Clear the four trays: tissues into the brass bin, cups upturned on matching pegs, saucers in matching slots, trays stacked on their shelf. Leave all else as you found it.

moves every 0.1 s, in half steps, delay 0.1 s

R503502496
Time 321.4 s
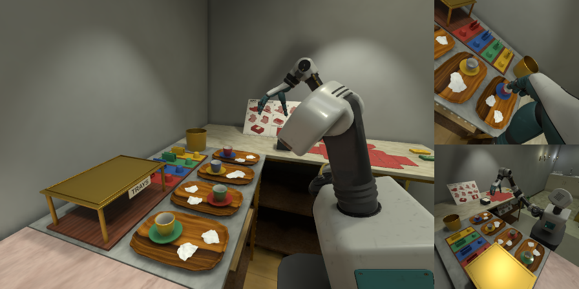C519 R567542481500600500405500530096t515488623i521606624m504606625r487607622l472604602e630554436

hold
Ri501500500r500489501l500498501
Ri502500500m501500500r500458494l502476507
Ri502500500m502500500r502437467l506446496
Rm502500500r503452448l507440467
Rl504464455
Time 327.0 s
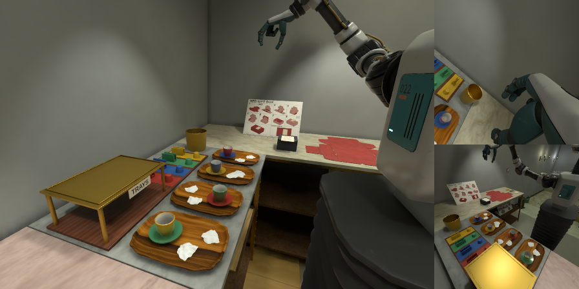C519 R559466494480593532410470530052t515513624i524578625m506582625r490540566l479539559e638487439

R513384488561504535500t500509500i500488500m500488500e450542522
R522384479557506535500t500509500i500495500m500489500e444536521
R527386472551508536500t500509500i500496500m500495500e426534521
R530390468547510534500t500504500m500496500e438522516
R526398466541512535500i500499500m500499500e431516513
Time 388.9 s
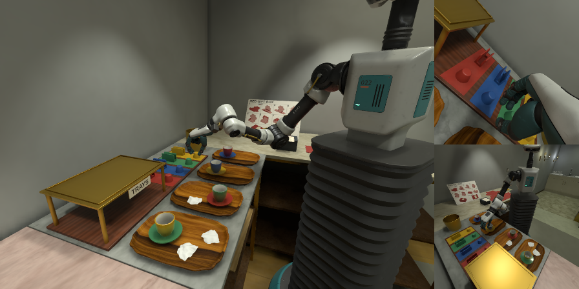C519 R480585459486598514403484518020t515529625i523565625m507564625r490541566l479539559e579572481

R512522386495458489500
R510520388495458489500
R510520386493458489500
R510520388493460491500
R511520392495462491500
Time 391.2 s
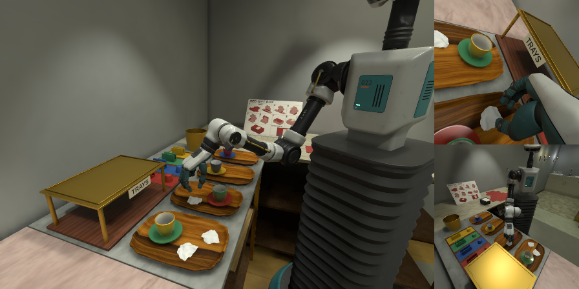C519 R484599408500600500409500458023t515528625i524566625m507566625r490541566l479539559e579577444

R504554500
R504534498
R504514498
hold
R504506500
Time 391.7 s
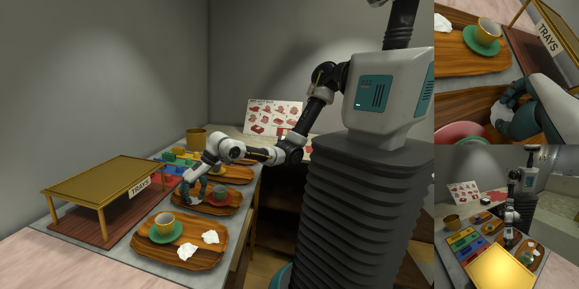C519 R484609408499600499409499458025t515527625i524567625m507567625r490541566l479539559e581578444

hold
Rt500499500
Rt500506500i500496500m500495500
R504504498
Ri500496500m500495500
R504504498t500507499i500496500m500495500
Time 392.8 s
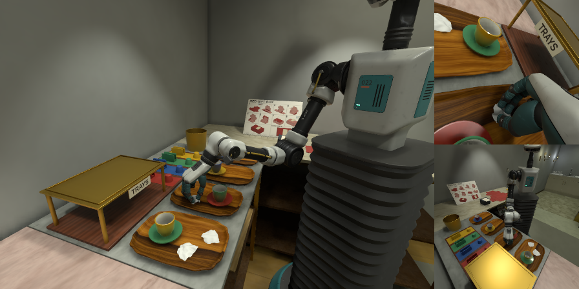C519 R484609408500600500409499458005t515536625i524557625m507555625r490541566l479539559e581578444

Rt500506500i499495500m500494500
Rt500506500i500495500m500494500
Rt500508499i500495499
Rt500505499i500494499m499497499
Rt502519493i498493497m498490495r500500499l500500499
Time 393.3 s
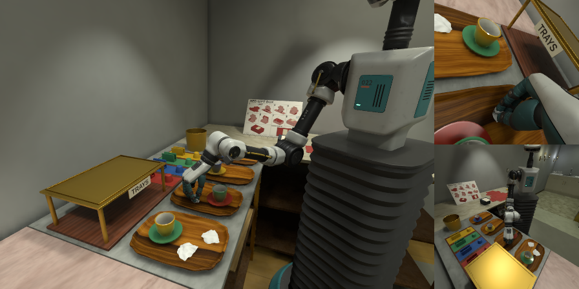C519 R484609408499600499409499458000t515538626i524550625m507550627r490541566l479539559e581578444

Rt504534484i495487494m497483490r500500497l501500497
Rt506545473i494482490m497478485
Rt507544474i496480490r500500497l501501497
Ri497480489r500500497
Rl500500498
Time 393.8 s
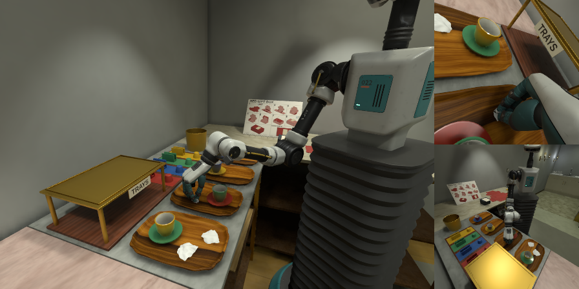C519 R484609408499600499409499458000t515540625i523550625m507549626r490541562l479540556e581578444

Ri495480490r500500497l500500498
Ri494481490m497479486l500500498
Rr500501497l500501498
Rl500501498
Rr499501498
Ri494480490l500501499
Rr499501499
hold
Rr500501499
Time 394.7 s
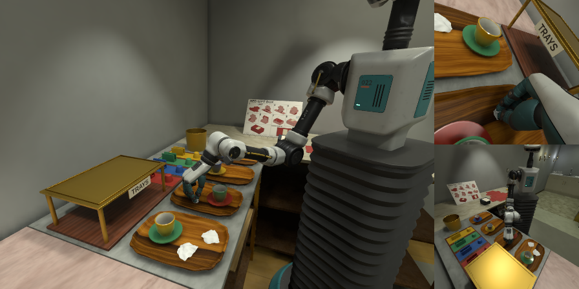C519 R484609408499600499409499458000t516541625i524550625m506547625r490542556l478542551e581578444

Rr500501499
R506496499
R506484499
R504458500
R502432502
R502416516502506502500
R502414534502514504500
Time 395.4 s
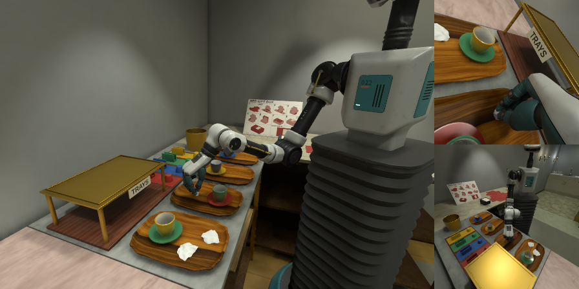C519 R484600409499600500409499458000t516541625i524550625m506547625r490543556l478542551e580577445

R501420558505522505500
R498424577505528507500
R497432589505532507500
R498436593505534509500
R498446595505536509500
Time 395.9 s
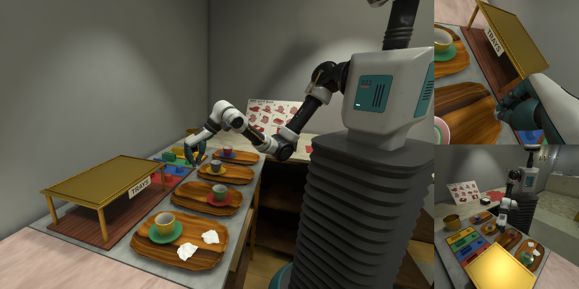C519 R483580427494600504402495479000t516542625i524550625m506547625r490543556l478542551e575575454

R496456599505538509500
R497472605507540509500
R495484607507540511500
R496492609507540511500
R496496611507542511500
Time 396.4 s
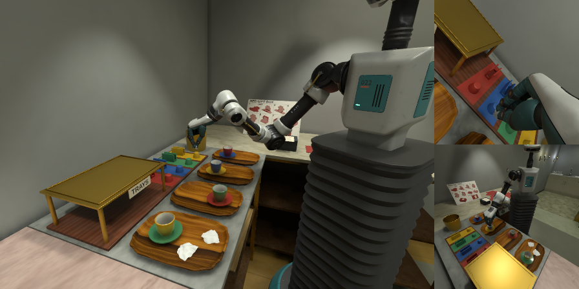C519 R480572454487599511402486513000t517542625i524550626m506547625r490543556l478542551e572570476

R496500613507544511500
R494500614507544511500
R494500614505542511500
R496500613505542511500
R496502615508544513500
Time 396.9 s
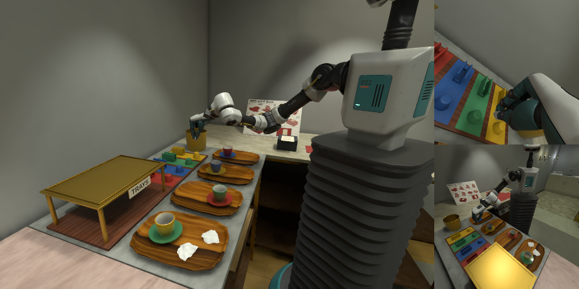C519 R478572484484596522415476547000t517542625i524550626m506546625r490543556l478542551e574558500

R496502615508544513500
R498500615507544511500
R501500619507544511500
R501500621505544511500
R501500621505544511500
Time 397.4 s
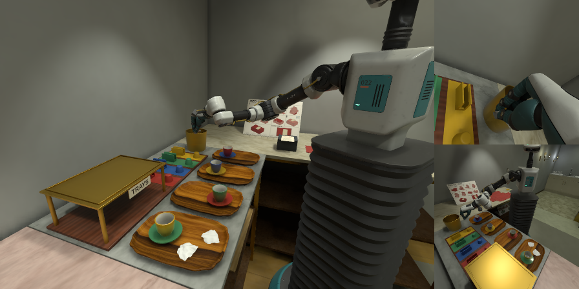C519 R476572514485593533441465573000t517542625i525551626m506546625r490543556l478542551e574544512

R499498619506544513500
R498498615508542513500
R502502609507540511500
R504510594505536511500
R507526568505528507500
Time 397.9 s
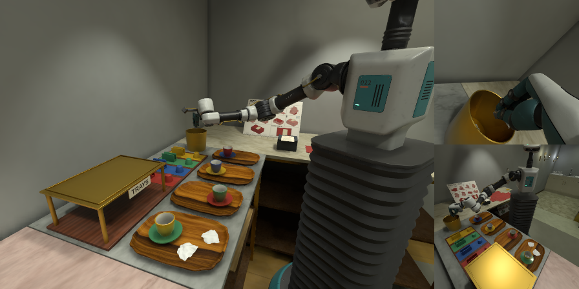C519 R473572544490590542475457586000t518542625i525551626m506546625r490543556l478542551e570544509

R508544535502516504500
R509548511
R510536501
R512518499
hold
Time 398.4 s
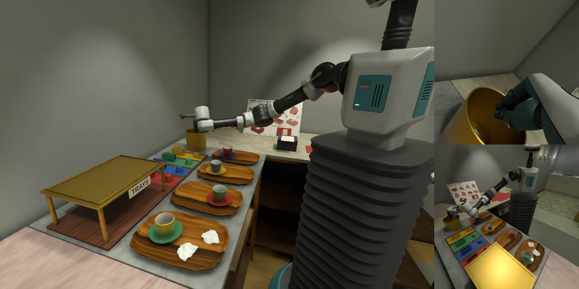C519 R473582551493589544484455588000t518542625i525551626m506546625r490543556l478542551e565549500

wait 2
R510494501t503540476i493480490m498483488
Rt501528486i496489495m499492493r500499502l500500501
Rt499504496i499503498m500508498r500498506l501499503
Rt497488500i499511500m500517501l501498507
Rt497484501i499513500m500518502l500499504
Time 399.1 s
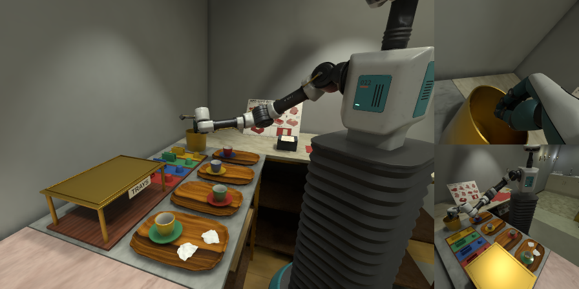C519 R473583551493589544484455588000t518544624i525553626m506548624r490541559l478541553e565550500

Rt497484502i499510500m500514502r500500502
Rt499494500i500504499m500504500r500500502l500500502
Rt500499500i500499500m500499500r500500502
Rt500501500i500499500r500500502
Rr500500502
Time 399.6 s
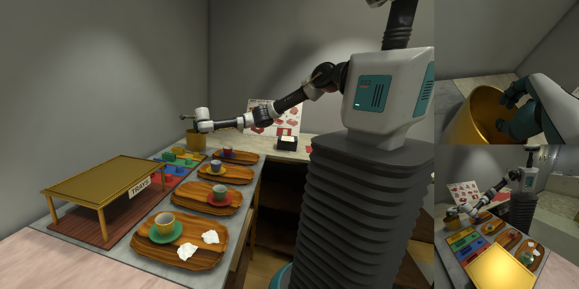C519 R473583551492589544484455588022t515528624i524565625m506565625r490541564l478540558e565550500

Rt500501500l501499501
hold
hold
R512482500
R512472499
R513460488502496502500
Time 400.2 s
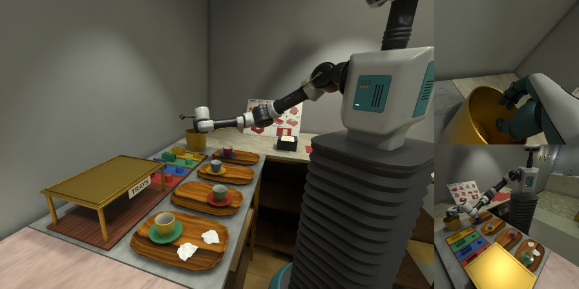C519 R473581551492589544484455588020t515529625i524564625m506564625r490541566l479539560e565549500

R517460472502486500500
R521472441501472496500
R523488412499462492500
R527500392499454488500
R526504386500450488500
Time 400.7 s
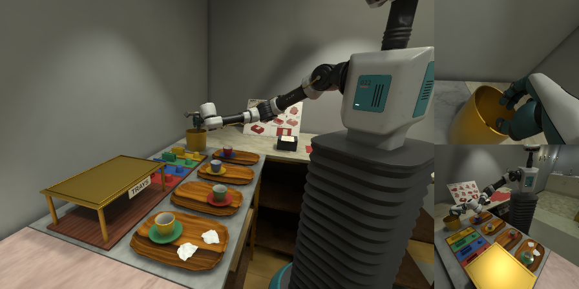C519 R475576536487589543464455582020t515529625i524564625m506564625r490541566l479539560e572545510

R526506386500448488500
R526508384498448486500
R523506382498448486500
R521508382499448488500
R521508380499448488500
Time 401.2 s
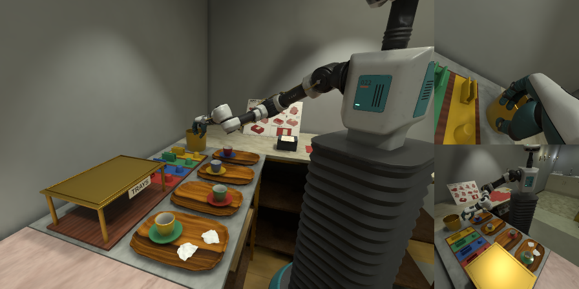C519 R480578506479591536427461556020t515529625i524564625m506564625r490541566l479539560e579541517

R519510381500448488500
R519508379500446488500
R519510379499446488500
R519508381499448488500
R521510380500448488500
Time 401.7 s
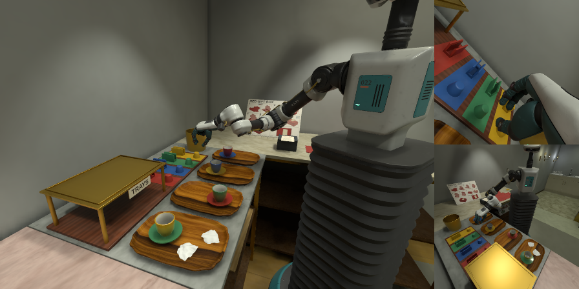C519 R484580476475594525406470518020t515529625i524564625m506564625r490541566l479539560e584556509

R519510381500448488500
R519514381500448488500
R519514381500448488500
R519516381500448488500
R519516381500448488500
